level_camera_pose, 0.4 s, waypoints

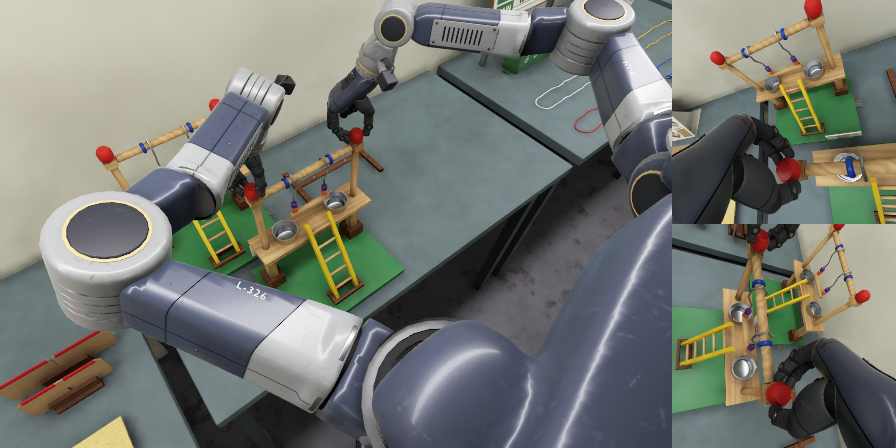R 38 583 659, 25 97 0, -97 25 1, 24, tips 13 27 124, 24 67 125, 7 66 125, -10 41 57, -22 41 51. L -161 582 506, 21 97 -11, 86 -24 -44, 24, tips 16 -28 125, 24 -67 125, 6 -66 125, -10 -41 57, -22 -41 52. Base. Camera 951, 0 81 59, 100 1 0
R510646415525597500403525501024t500500500i500500500m500500500r500500500l500500500 L460645376521597489586476456024t500500500i500500500m500500500r500500500l500500500 B500500500

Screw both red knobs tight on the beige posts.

R510646415517597482434525571009t502510497i499495499m500495498r500503498 L460645376506597477523476406010t500489498i499505499m500505498r501500500l500499499 B500501500
